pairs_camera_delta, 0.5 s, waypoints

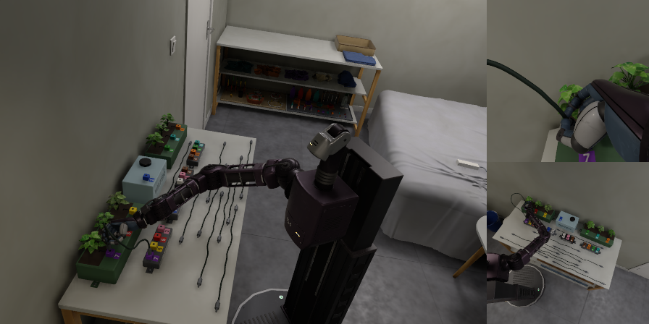R -446 266 1185, -37 75 -55, -93 -27 26, 0, tips 14 28 91, 16 43 92, 6 38 53, -8 36 47, -18 36 43. Base. Camera 1075, 12 -82 -57

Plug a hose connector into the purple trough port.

position x=+0 y=+10 z=+7 thumb thumb_x=+1 thumb_y=+13 thumb_z=-6 index index_x=+2 index_y=-12 index_z=-8 middle middle_x=+0 middle_y=+0 middle_z=+0 ring ring_x=+0 ring_y=+0 ring_z=+0 little little_x=+0 little_y=+0 little_z=+0 | base forward=+0 left=+0 turn_left=+0.0
